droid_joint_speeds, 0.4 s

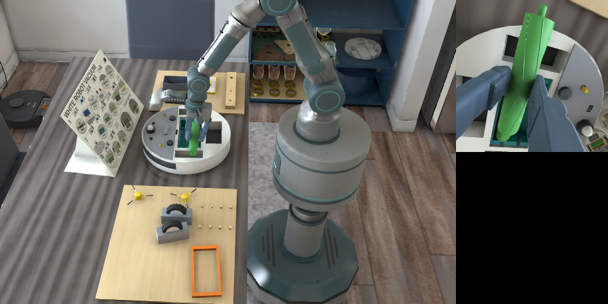R joints -6 23 125 1 25 95, 475 51 878, 14 2 -99, 99 1 14, 28. Torso joints 129. Base. Camera 338 1475 2103, 0 -74 -67, -100 -2 2

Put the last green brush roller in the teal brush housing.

[0.41, 0.19, -0.23, 0.13, 0.05, -0.56, 0.80, 0.000, 0.000, 0.000, 0.000]
